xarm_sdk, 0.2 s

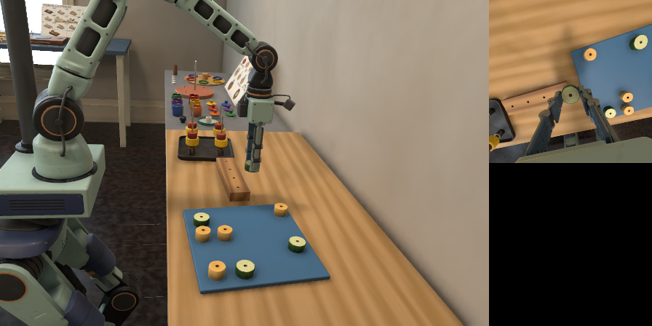R 511 14 136, 1 -1 -100, 3 -100 1, 39. Base. Camera 278 -940 578, 20 89 -42, 98 -17 9
arm.set_servo_cartesian([511.4, 13.8, 136.5, 179.5, -0.6, 2.0])
arm.set_gripper_position(239)
base.move(0.0, 0.0, 0.0)

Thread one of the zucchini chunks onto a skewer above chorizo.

arm.set_servo_cartesian([495.5, 62.3, 151.5, 179.8, -0.4, 1.8])
arm.set_gripper_position(204)
base.move(0.0, -0.1, 0.0)
